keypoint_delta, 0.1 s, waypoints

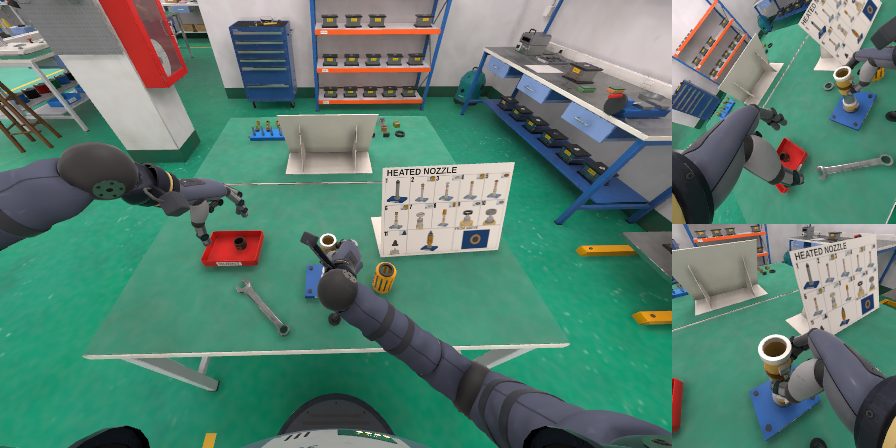R -15 530 364, -43 77 46, 71 -1 70, 30, tips 15 23 124, 23 69 125, 6 68 125, -10 43 56, -22 41 51. L -239 376 337, 0 100 0, -49 0 -87, 80, tips 15 1 125, 24 -94 126, 6 -94 125, -10 -41 67, -21 -39 60. Base. Head 0 48. Camera 685, 0 74 67, 100 0 0

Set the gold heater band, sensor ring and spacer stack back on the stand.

R500522498511499513491499493t503528491i498484495m500488495r500500500l501499501 L500501499501500502500498503t500500500i500500500m500500500r500500500l500500500 B500500500 E499498
